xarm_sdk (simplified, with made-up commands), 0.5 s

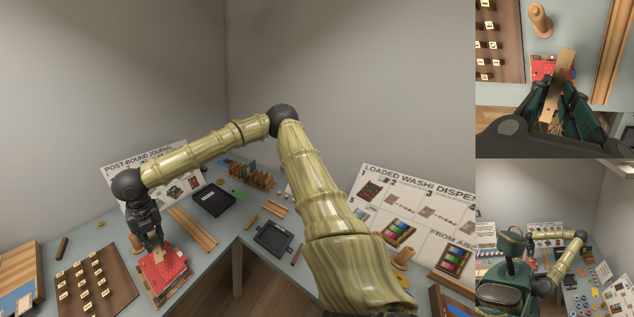R 546 44 136, -2 1 -100, 10 -99 -1, 23. Base. Head -29 30. Camera 129 -44 635, 76 -42 -50, -49 -87 0
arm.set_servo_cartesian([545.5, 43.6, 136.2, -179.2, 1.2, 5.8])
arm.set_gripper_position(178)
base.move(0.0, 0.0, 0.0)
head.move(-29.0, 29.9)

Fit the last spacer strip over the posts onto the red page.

arm.set_servo_cartesian([509.4, 54.5, 108.2, -179.5, -0.9, 20.2])
arm.set_gripper_position(142)
